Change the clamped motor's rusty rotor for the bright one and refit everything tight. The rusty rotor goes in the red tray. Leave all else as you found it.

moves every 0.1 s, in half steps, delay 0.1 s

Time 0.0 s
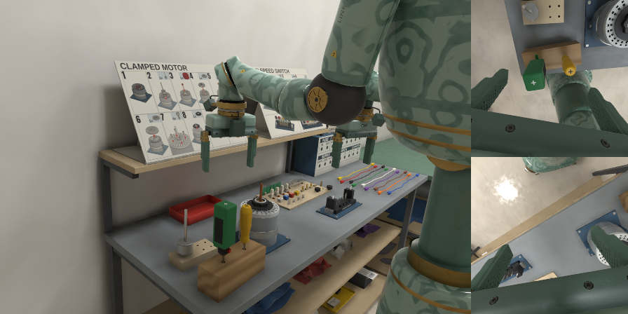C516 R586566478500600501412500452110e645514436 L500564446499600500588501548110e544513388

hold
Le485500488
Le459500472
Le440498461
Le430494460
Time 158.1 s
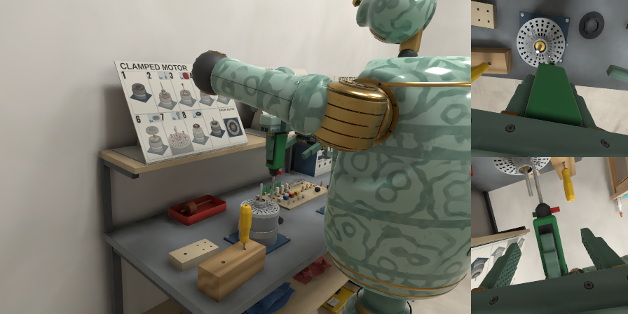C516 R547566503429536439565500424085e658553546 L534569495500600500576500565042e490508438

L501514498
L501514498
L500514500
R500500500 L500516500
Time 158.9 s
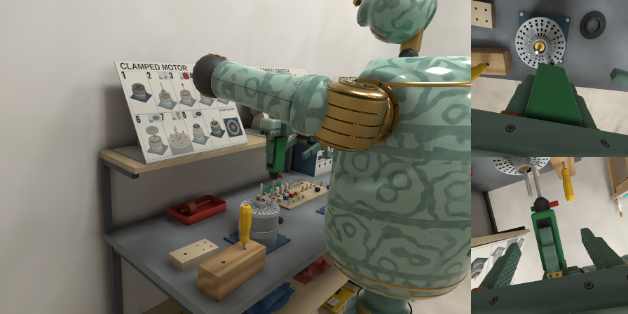C516 R548566503429536439565500424085e658553546 L535571495500600500576500565042e490509439

hold
hold
hold
L498518499
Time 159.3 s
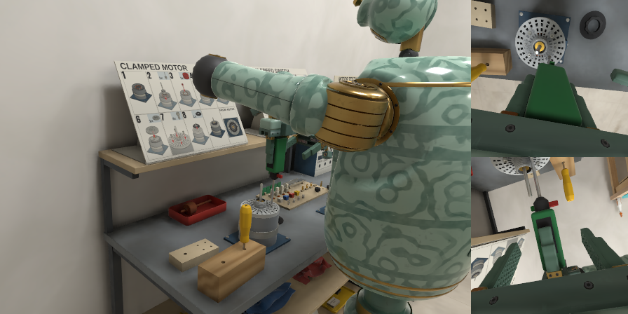C516 R548566503429536439565500424085e658553546 L535572495500600500576500565042e490510439

hold
hold
L500518500
hold
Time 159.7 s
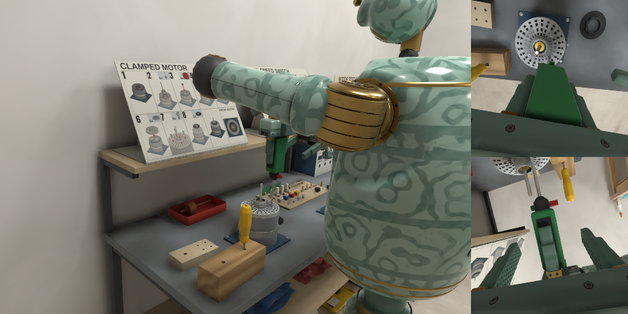C516 R548566503429536439565500424085e658553546 L535572495500600500576500565042e490510439

L498518499500500500500
L498518499
hold
L498518499
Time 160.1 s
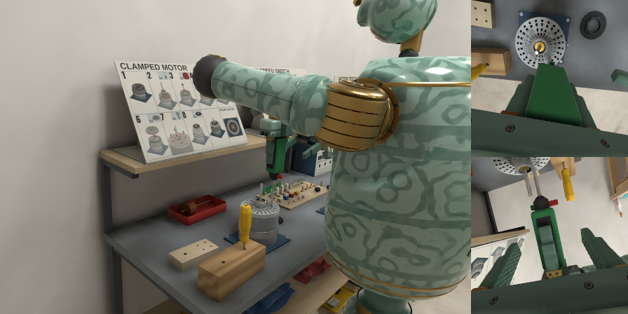C516 R548566503429536439565500424085e658553546 L535572495500600500576500565042e490510439

hold
hold
hold
hold
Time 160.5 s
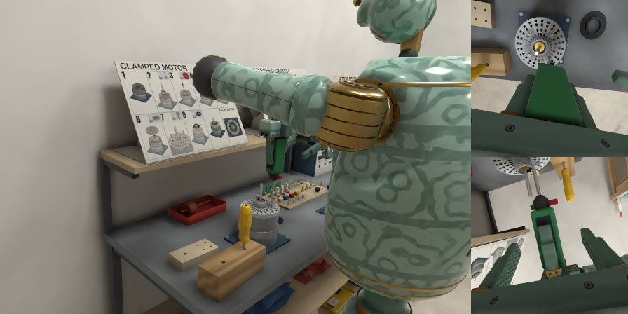C516 R548566503429536439565500424085e658553546 L535572495500600500576500565042e490510439

hold
hold
hold
hold
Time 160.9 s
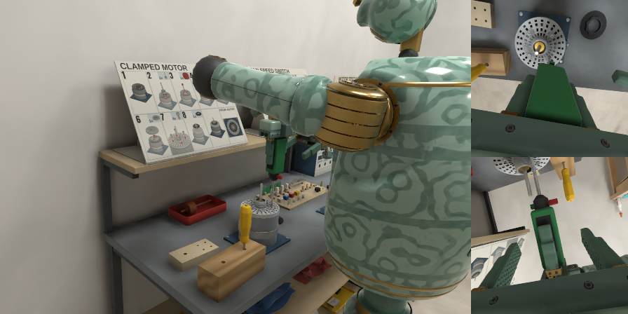C516 R548566503429536439565500424085e658553546 L535572495500600500576500565042e490510439

hold
hold
hold
hold
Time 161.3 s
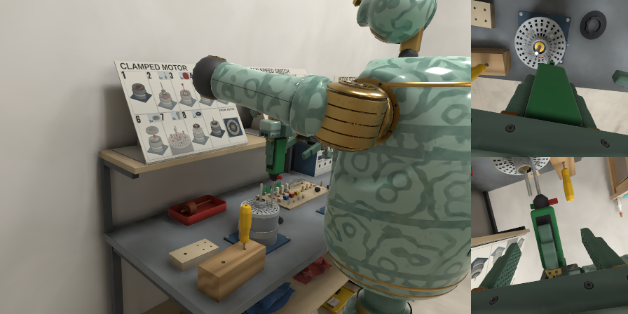C516 R548566503429536439565500424085e658553546 L535573495500600500576500565042e490510439

L498514499
hold
hold
hold
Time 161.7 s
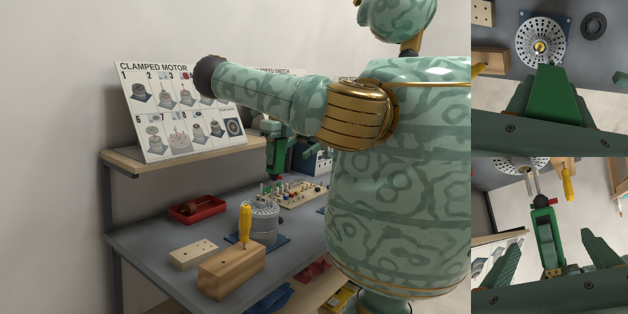C516 R548566503429536439565500424085e658553546 L535573495500600500575500567042e490510439

hold
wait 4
L498506499500494500500
L498496499500486500500
L499488497
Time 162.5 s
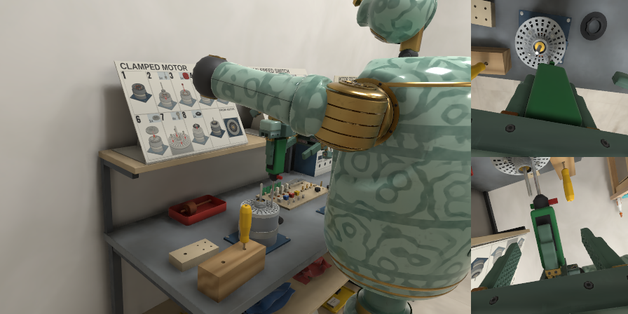C516 R548566503429536439565500424085e658553546 L535573495500600500574500567042e490510439

L500482500
L494476504502508501500
L484474514500516500500
L466482530
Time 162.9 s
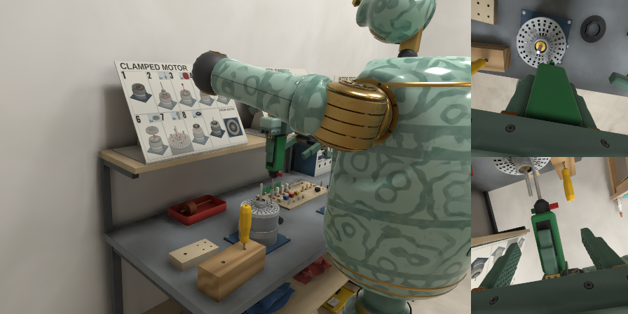C516 R547566503429536439565500424085e658553546 L534570496500600500572500569042e490508438

L454492545500504500500
L462502535
L481506518
L494508506
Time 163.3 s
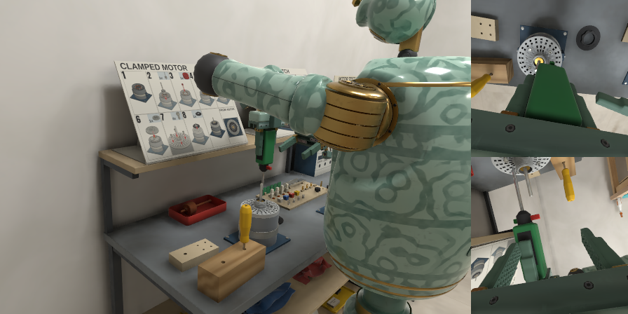C516 R547566503429536439565500424085e658553546 L526568503501600499576500565042e491509440

L499510502
L500512500
L501514498
L501514498
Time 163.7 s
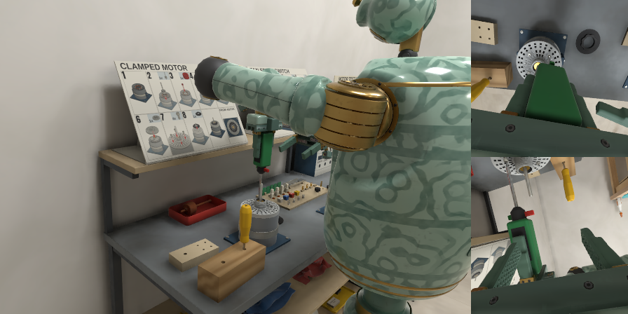C516 R547566503429536439565500424085e658553546 L525571504500600500576500565042e491511440

L501514498
hold
L500516500
hold
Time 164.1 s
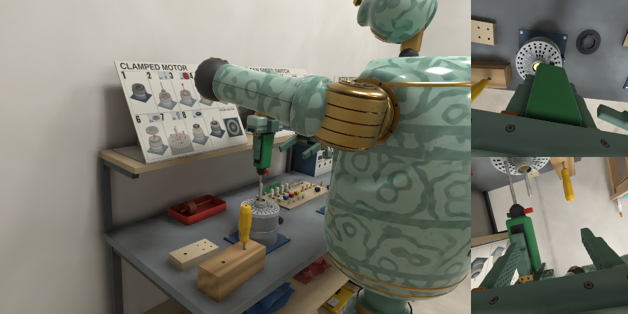C516 R548566503429536439565500424085e658553546 L525571504500600500576500565042e491511440

hold
L501518498
hold
hold
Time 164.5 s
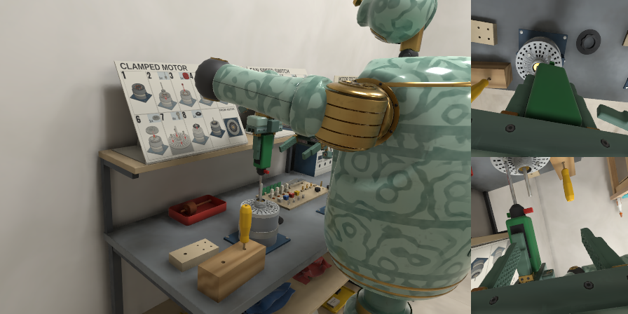C516 R548566503429536439565500424085e658553546 L525571504500600500576500565042e491511440

hold
hold
L498518499
hold
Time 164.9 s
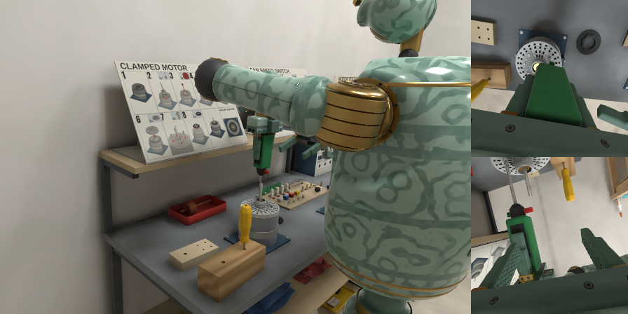C516 R548566503429536439565500424085e658553546 L525572504500600500576500565042e491511440

hold
L501518498
hold
hold
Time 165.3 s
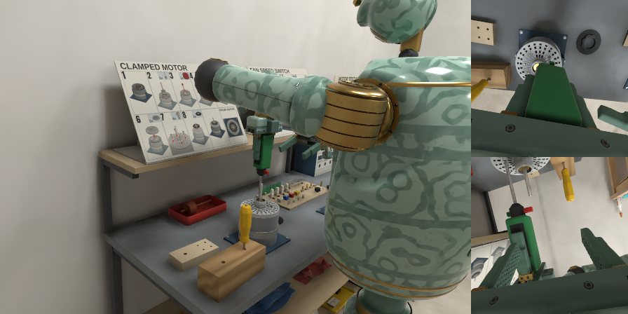C516 R548566503429536439565500424085e658553546 L525572504500600500576500565042e491512440

L498518499
hold
L500518500
hold
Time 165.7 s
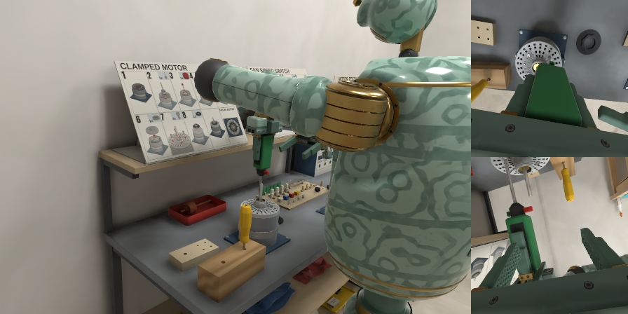C516 R548566503429536439565500424085e658553546 L525572504500600500576500565042e491512440

hold
hold
hold
hold
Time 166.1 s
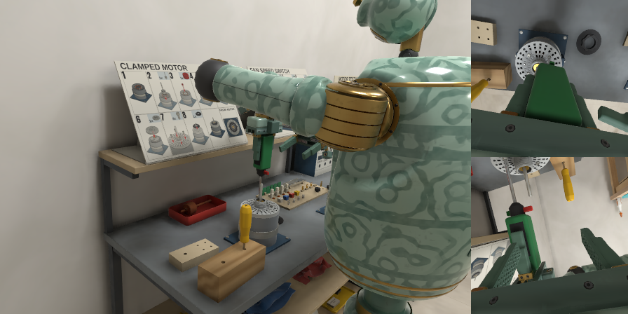C516 R548566503429536439565500424085e658553546 L525572504500600500576500565042e491512441

hold
hold
hold
hold
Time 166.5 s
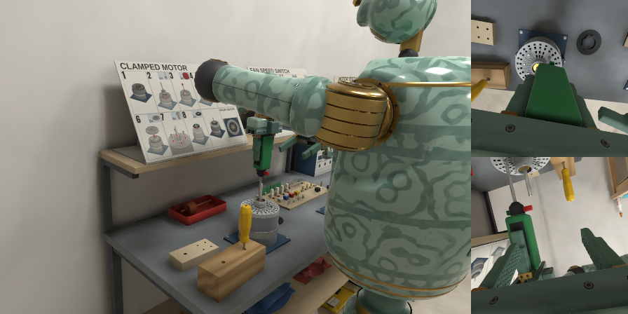C516 R548566503429536439565500424085e658553546 L525573504500600500575500566042e491512441

hold
hold
hold
hold
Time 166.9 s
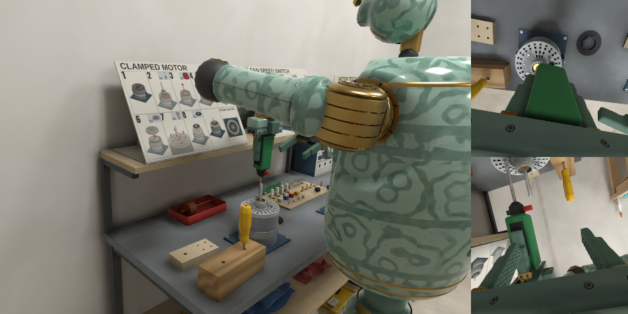C516 R548566503429536439565500424085e658553546 L525573504499600500574500567042e491512441

hold
hold
hold
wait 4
L501506498500496500500
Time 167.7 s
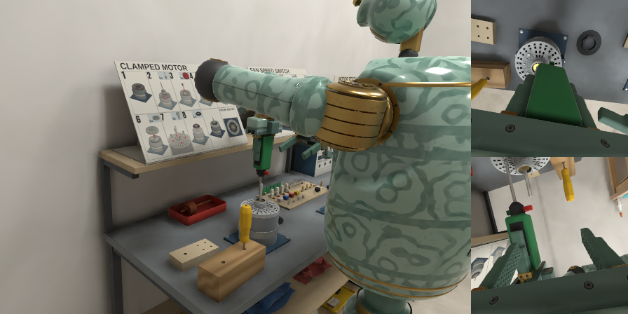C516 R548566503429536439565500424085e658553546 L525573504500600500575500567042e491512441

L501498498500488500500
L499490497500490500500e500498500
L499482497
L495476492500508500500
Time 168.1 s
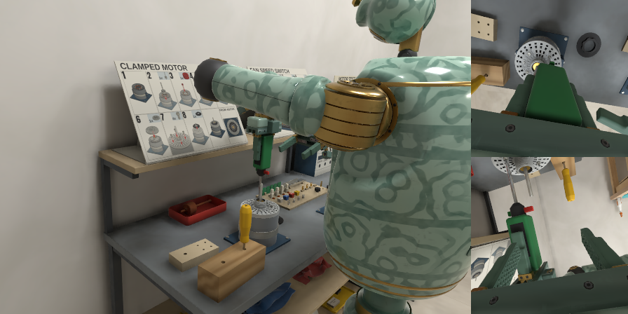C516 R547566504429536439565500424085e658553546 L525572504500600500571500571042e491511440

L485474482500516500500
L468480465
L456490452
L464502459
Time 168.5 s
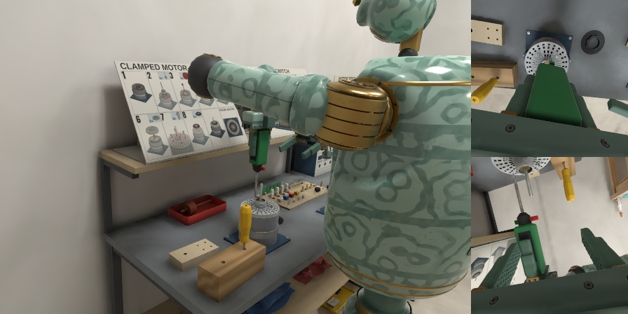C516 R547566503429536439565500424085e658553546 L520568499500600500576500565042e488509436

L481508476
L495510492
L501510498
L501512498
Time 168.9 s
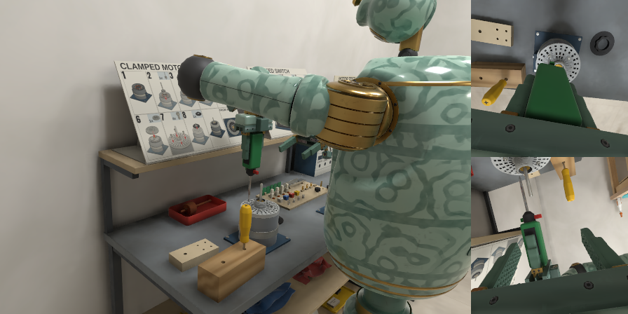C516 R547566503429536439565500424085e658553546 L517570494500600500576500565042e484510430

L501514498
L500512500
L501514498
L501516498
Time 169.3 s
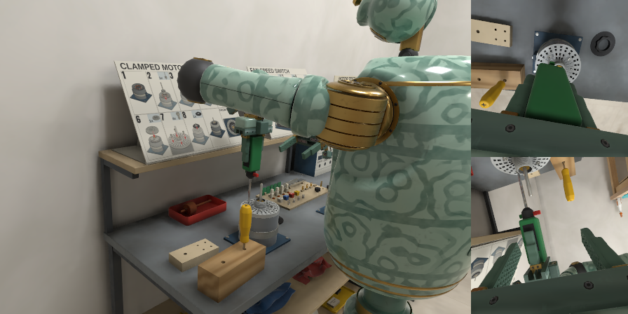C516 R548566503429536439565500424085e658553546 L517571494500600500576500565042e484512430

hold
hold
L498518499
hold
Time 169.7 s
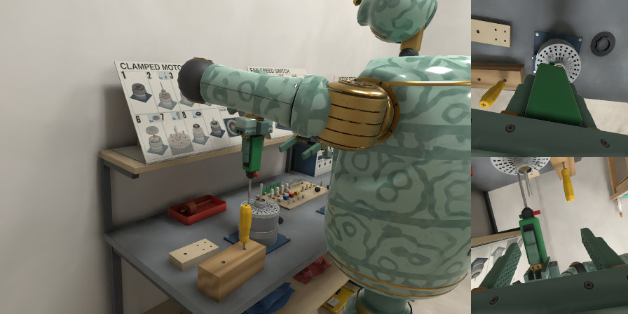C516 R548566503429536439565500424085e658553546 L517571494499600500576500565042e484512430

hold
L501518498
hold
hold
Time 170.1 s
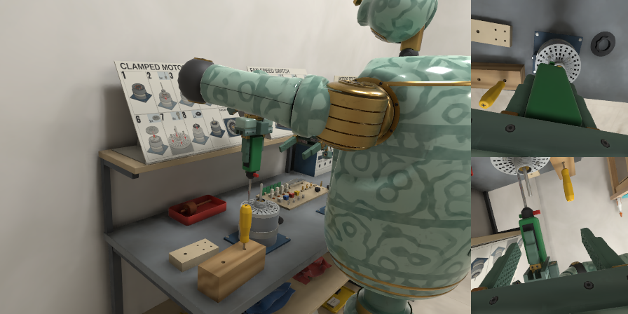C516 R548566503429536439565500424085e658553546 L517572494499600500576500566042e484512430

L498518499
hold
L501518498
L501518498
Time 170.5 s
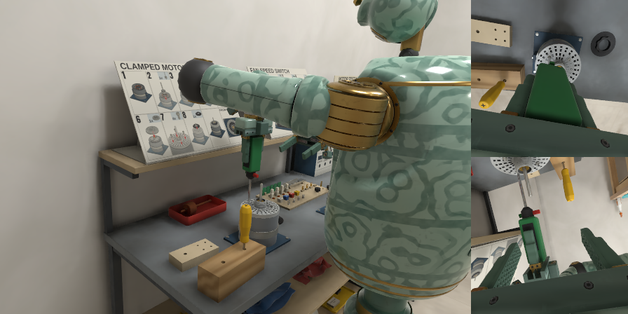C516 R548566503429536439565500424085e658553546 L517572494500600500576500565042e484512430

hold
L498520499
hold
hold
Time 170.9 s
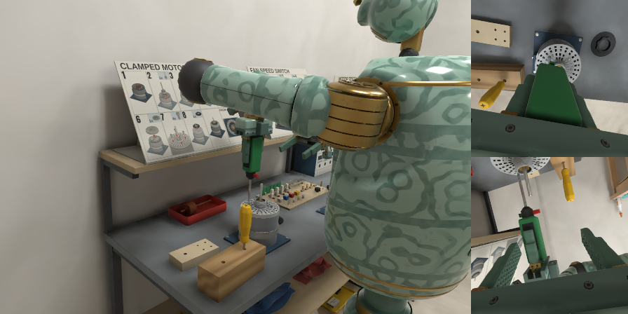C516 R548566503429536439565500424085e658553546 L517572494499600500576500565042e484512430

hold
hold
hold
L501518498
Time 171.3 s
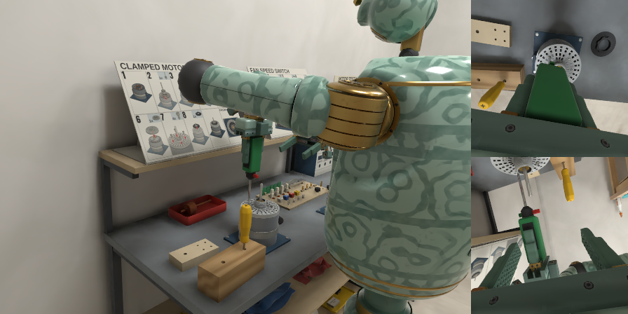C516 R548566503429536439565500424085e658553546 L517572494499600500576500565042e484512430

hold
hold
hold
hold
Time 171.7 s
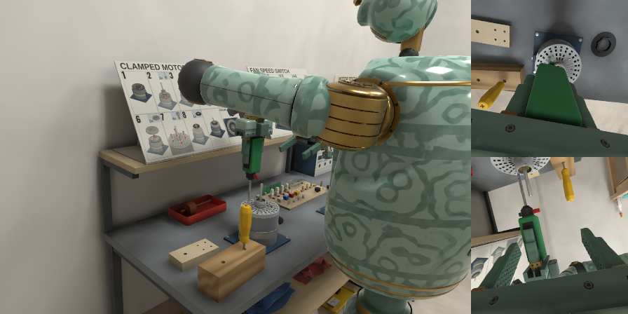C516 R548566503429536439565500424085e658553546 L517573494499600500575500566042e484512430

hold
hold
hold
hold
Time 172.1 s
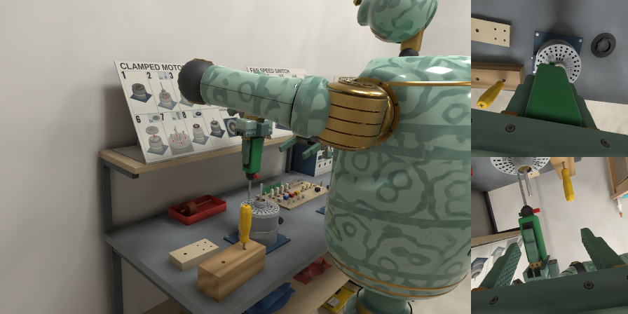C516 R548566503429536439565500424085e658553546 L517573494499600501574500567042e484512430

hold
hold
hold
hold
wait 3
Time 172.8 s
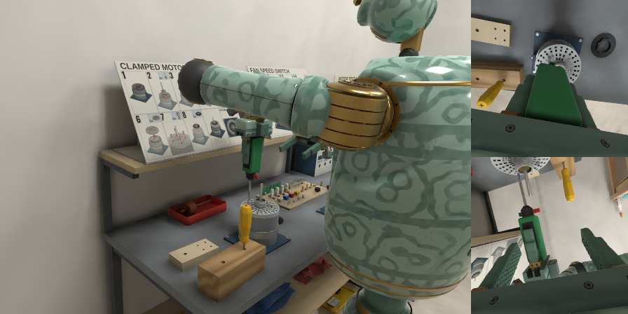C516 R548566503429536439565500424085e658553546 L517573494499600500574500567042e484512430

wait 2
L500506500498496499500
L500496500498488499500
L501490498
L501482498
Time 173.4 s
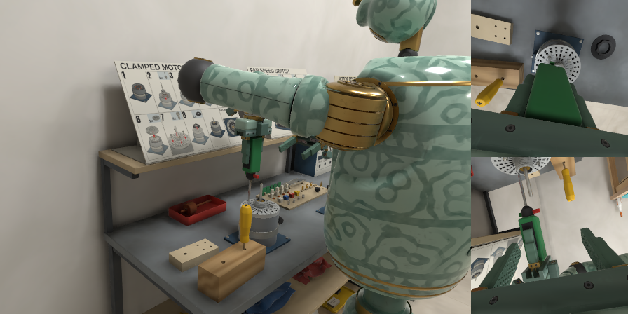C516 R547567503429536439565500424085e658553546 L517572495500600500571500570042e484512431

L501472498502508501500
L500466500502514501500
L501476498500512500500
hold
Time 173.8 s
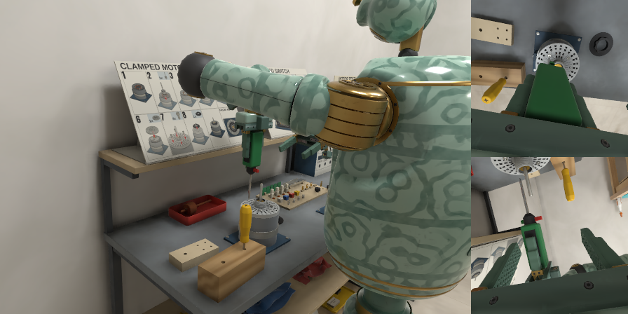C516 R547566503429536439565500424085e658553546 L517567494499600500575500566042e484509430

hold
R466512488
R432524477
R415530471
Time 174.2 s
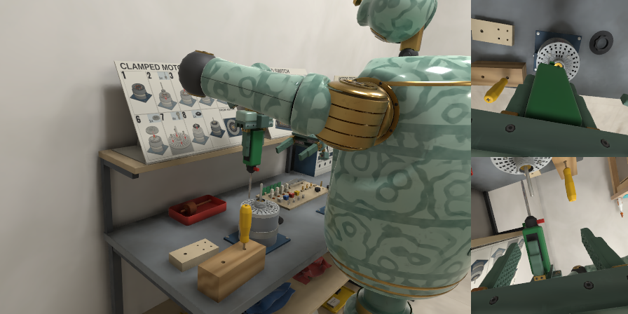C516 R543568502429536439565500424085e656554546 L517567494499600500576501565042e484508430

R414530473
R417530472
R419530471
R432526469
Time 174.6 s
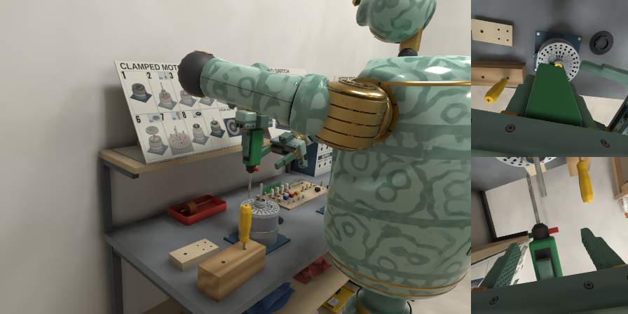C516 R525574496429536439566500424085e637564544 L517567494499600500576500565042e484508430

R448522473
R463512495
R473504516
R481500523 L502496501
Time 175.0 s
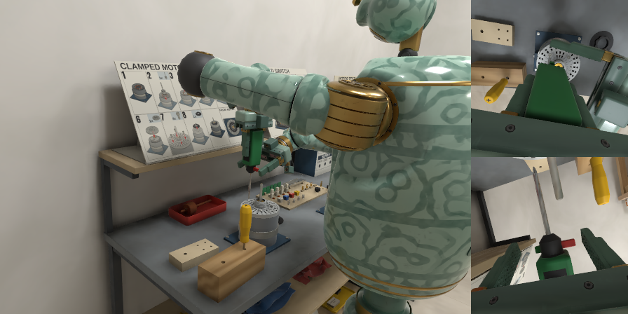C516 R514578493429536439565500424085e625569541 L516567494500600500576500565042e484508430

R488500517
hold
R502498501
R523492500
